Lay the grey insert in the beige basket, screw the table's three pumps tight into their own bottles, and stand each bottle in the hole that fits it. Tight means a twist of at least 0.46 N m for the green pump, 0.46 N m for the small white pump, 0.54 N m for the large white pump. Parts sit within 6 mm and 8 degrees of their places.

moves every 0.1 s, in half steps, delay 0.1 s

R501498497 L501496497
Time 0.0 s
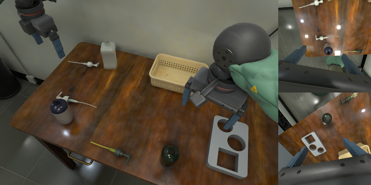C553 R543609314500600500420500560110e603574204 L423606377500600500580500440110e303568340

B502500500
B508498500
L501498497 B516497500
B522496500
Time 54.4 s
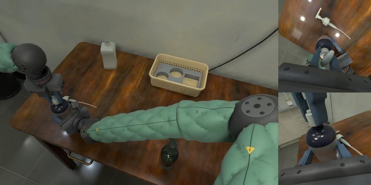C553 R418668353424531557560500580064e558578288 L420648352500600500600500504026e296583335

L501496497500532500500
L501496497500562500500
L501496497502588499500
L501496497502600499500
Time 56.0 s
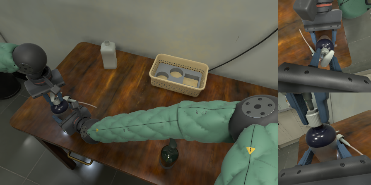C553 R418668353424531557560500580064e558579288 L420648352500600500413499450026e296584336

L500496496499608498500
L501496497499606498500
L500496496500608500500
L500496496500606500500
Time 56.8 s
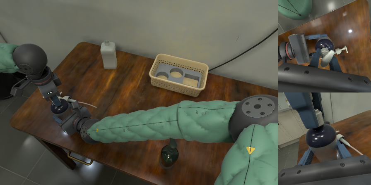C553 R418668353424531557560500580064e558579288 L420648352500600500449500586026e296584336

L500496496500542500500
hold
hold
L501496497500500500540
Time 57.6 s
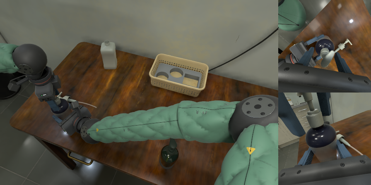C553 R418668353424531557560500580064e558579288 L420648351500600500474500596066e296584336

hold
hold
L501498497500480500500
L500496496500450500500
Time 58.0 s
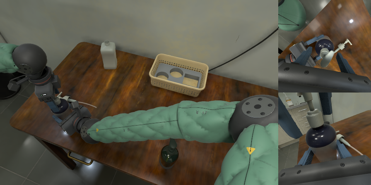C553 R418668353424531557560500580064e558579288 L420648352500600500472500596076e296584336

L500496496500424500500
L501496497500404500500
L502496499500396500500
L501496497500394500500
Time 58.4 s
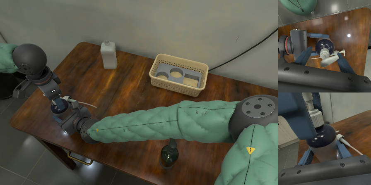C553 R418668353424531557560500580064e558579288 L420648351500600500423500563076e296584335

L501498497500394500500
L501498497500392500500
L501496497500392500500
L501496497500392500500
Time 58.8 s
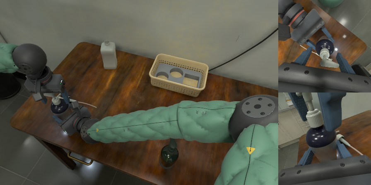C553 R418668353424531557560500580064e558579288 L420648351500600500401500490076e296585335

L501498497500394500500
L499496498501392502500
L499496498501394502500
L501498497500390500500
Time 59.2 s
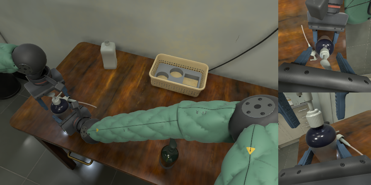C553 R418668353424531557560500580064e558579288 L420648352500600500437500422076e296585335

L500498496500392500500
L501496497500394500500
L501496497500394500500
L501496497500394500500
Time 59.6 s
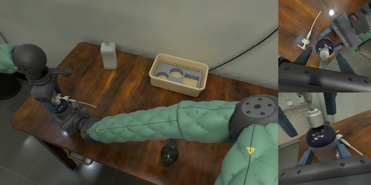C553 R418668353424531557560500580064e558579288 L420648352500600500511500401076e296585335

L501496497500392500500
L501496497500392500500
L501498497500394500500
L499498498500394500500
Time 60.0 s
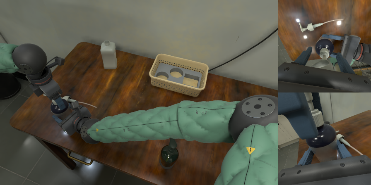C553 R418668353424531557560500580064e558579288 L420648352500600500579500439076e296585335

L499496498500392500500
L501496497500394500500
L501496497500392500500
L500498496500394500500
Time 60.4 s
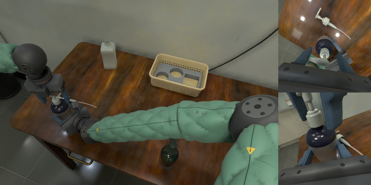C553 R418668353424531557560500580064e558579288 L420648352500600500599500513076e296586335

L500498496500394500500
L501496497500394500500
L501496497500400500500
L501496497501414502500
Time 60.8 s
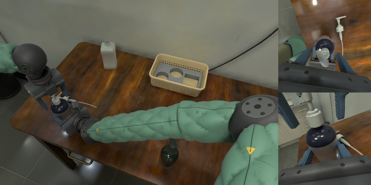C553 R418668353424531557560500580064e558579288 L420648351500600500561500579076e296586335

L501496497501442502500
L501496497502474499500
hold
L501498497500500500460
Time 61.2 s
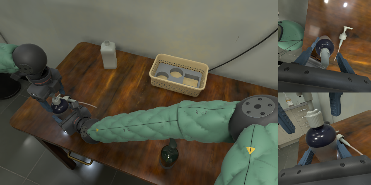C553 R418668353424531557560500580064e558579288 L420648351500600500530500596076e296586336

L501498497500502500460
L501496497500502500460
L499496498500500500460
L499496498500500500468
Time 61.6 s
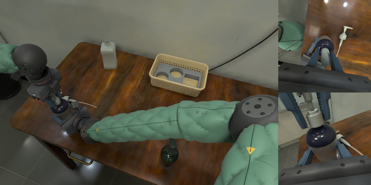C553 R418668353424531557560500580064e558579288 L420648351500600500530500595027e296586335

hold
hold
L501496497500520500500
L501496497500550500500
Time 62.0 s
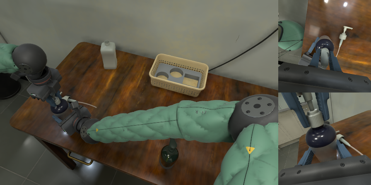C553 R418668353424531557560500580064e558578288 L420648352500600500532500595026e296586335

L501496497500576500500
L501498497500596500500
L501498497500606500500
L501498497502610499500
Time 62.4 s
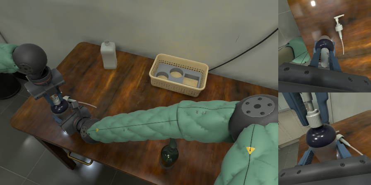C553 R418668353424531557560500580064e558578288 L420648352500600500580500560026e296586336

L501498497502608499500
L501498497500608500500
L501498497500610500500
L501498497500608500500
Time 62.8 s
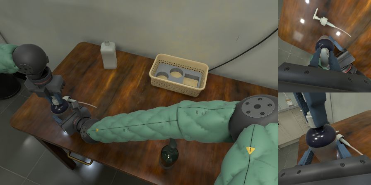C553 R418668353424531557560500580064e558579288 L420649352500600500599500485026e296586336

L501498497502610499500
L501498497502610499500
L501498497500610500500
L501496497500608500500
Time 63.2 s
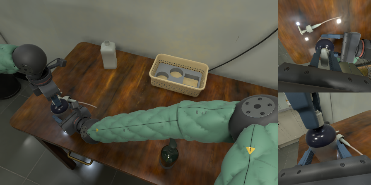C553 R418668353424531557560500580064e558578288 L420649352500600500557500418026e296586335

L501496497500608500500
L501498497500610500500
L501498497499608498500
L500498496499608498500
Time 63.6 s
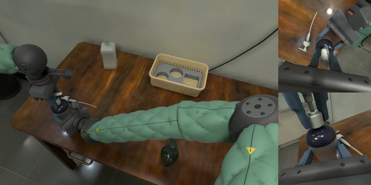C553 R418668353424531557560500580064e558579288 L420649352500600500481500402026e296587335

L500498496500612500500
L503496496500608500500
L501496497500608500500
L501498497500608500500
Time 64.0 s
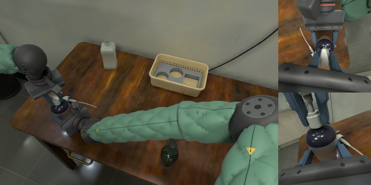C553 R418668353424531557560500580064e558579288 L420649352500600500416500446026e296587335

L500498496500604500500
L500496496500590500500
L501496497500574500500
L501496497500564500500
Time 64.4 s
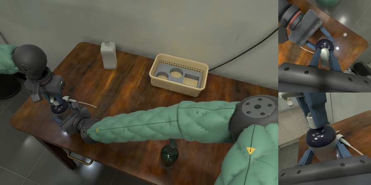C553 R418668353424531557560500580064e558579288 L420649352500600500401500514026e296587335

L500496496500556500500
L500496496500550500500
L500496496500540500500
Le504490507
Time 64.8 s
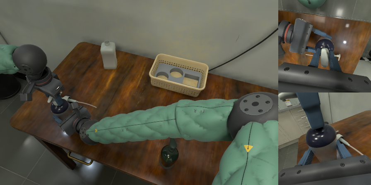C553 R418668353425531559562499579064e557577289 L420649352500600500412500548026e296587335

Le504488507
hold
hold
hold
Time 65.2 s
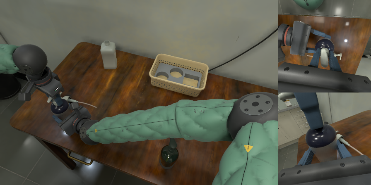C553 R418668353425531559562500579064e557577289 L420649352500600500415500552026e296586335

hold
R498496496498494501511 L500496496500506500511
hold
hold
hold
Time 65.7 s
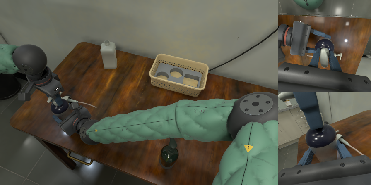C553 R418668353425531559561500579070e557577288 L420649351500600500415500553037e296585335

R500496496500498500527 L499496498500502500511
R504496491 L499488498
R514494484 L501474497
R535488473 L501448497
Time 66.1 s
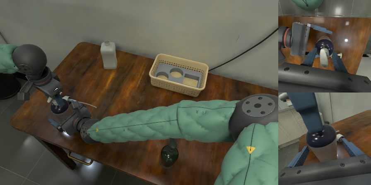C553 R418668353424531557560500580102e558578288 L420648351500600500416500554048e296585335

R557482457 L501422497
R576474460501506502500 L499420503493482504500
R588464479501512502500e556464455 L496440513486458507497e513494516
R593454506500520500497e543446462 L491466525480440508500e514494513
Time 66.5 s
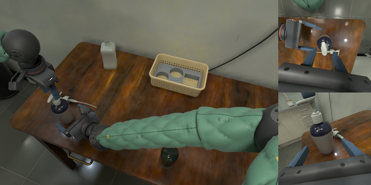C553 R429665346425531559562500579102e569575281 L420635352500600498413501550048e296583336

R585450525500524500497e529442469 L489486531477434508500
R585450537500528500500e520442474 L488500529473432505500
R589448542500530500500 L491506527474430502500
R584450549500530500500 L491512527475428500500
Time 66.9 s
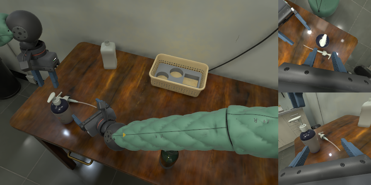C553 R449655351436531570574500567099e577562273 L418631358500598480400501506045e296583336

R581456560502532499500 L491522527475430495500
R563470573502534499500e470462516 L491534527477432490500
R547484590500534500500e449474536 L492546529477430487500
R525500600500532500500 L491558530479430486500
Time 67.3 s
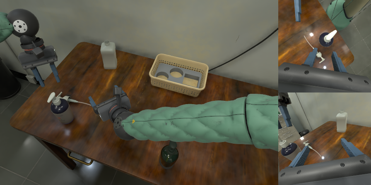C553 R465647364454530583587500549099e576550271 L416636364517592466411500455045e291582330

R505514601500530500500 L491568530483432484500
R493522603500528500500 L492572529485430481500e469496462
R486526602500526500500 L494572528488432477500e470498464
R482528600502524499500e425560559 L494560523492442480500
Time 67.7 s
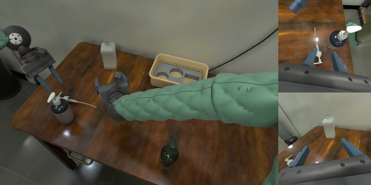C553 R467649386473531591596501528099e563551281 L414651371545584470445500417045e284580321

R481526598502524499500e441584551 L495540516495458487500
R483530592500522500500e454606542 L499522507498478492500
R483526588500520500500e458614536
R486520568500516500500e462596527 L501498497502498499500
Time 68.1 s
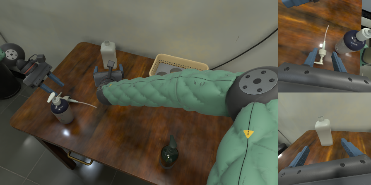C553 R464655408489531595599500512099e551565291 L413661375562577483474499403045e280579316

R489512544500512500500e460564523
R492504520
R497498506
hold
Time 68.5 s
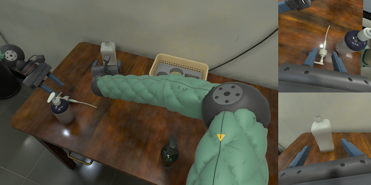C553 R461659419497531595600500503099e545577294 L413661376563576484475500403045e280578315

hold
hold
hold
R497504508500502500500e489538506 L504508495e506504511
R499510523e488564506 L509520495e514508522
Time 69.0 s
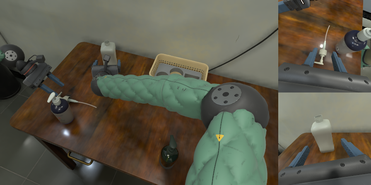C553 R461659419497531595600500503099e545577294 L413661375562576484475500403045e280579315

R499518541500504500500e469566514 L515538494
R499520555502504499500e451554519 L518548495
R496514556e452554516 L512550494
R498504553500500500494e459558512 L506540495500500500495
